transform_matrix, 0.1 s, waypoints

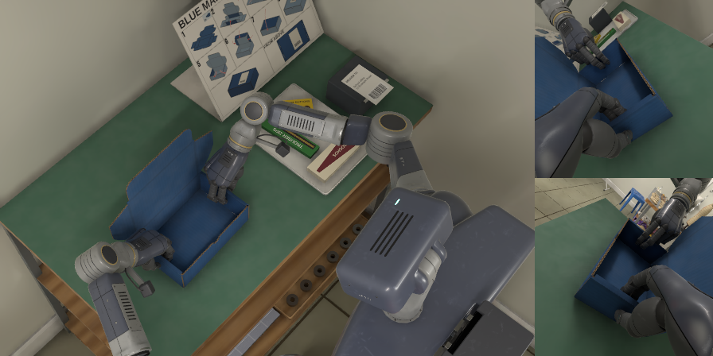R 556 -128 45, 0 9 -100, -4 100 9, 6, tips 15 41 123, 23 62 124, 5 62 123, -10 43 55, -22 42 50. L 548 108 42, 1 -8 -100, -3 100 -8, 4, tips 15 -44 122, 23 -62 125, 6 -63 123, -10 -43 56, -22 -42 51. Base. Camera -93 506 1604, 33 -40 -85, -75 -66 2
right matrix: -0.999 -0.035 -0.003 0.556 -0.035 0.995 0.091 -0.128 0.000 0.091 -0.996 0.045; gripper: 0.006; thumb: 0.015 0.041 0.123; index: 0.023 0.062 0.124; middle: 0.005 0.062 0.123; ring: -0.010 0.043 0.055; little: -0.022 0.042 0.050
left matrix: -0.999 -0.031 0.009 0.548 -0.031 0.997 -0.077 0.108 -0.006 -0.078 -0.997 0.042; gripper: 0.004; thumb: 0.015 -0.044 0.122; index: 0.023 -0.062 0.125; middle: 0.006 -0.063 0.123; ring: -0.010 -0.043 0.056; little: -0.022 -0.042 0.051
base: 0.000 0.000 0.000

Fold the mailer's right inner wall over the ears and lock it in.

right matrix: -0.999 -0.035 -0.014 0.557 -0.037 0.937 0.348 -0.129 0.001 0.348 -0.937 0.043; gripper: 0.000; thumb: 0.019 0.067 0.110; index: 0.022 0.052 0.121; middle: 0.006 0.052 0.119; little: -0.021 0.040 0.052
left matrix: -1.000 -0.030 0.002 0.547 -0.030 0.997 -0.070 0.107 0.000 -0.070 -0.998 0.036; gripper: 0.000; thumb: 0.019 -0.068 0.110; index: 0.022 -0.050 0.121; middle: 0.005 -0.054 0.120; ring: -0.010 -0.044 0.056
base: 0.000 0.000 0.001
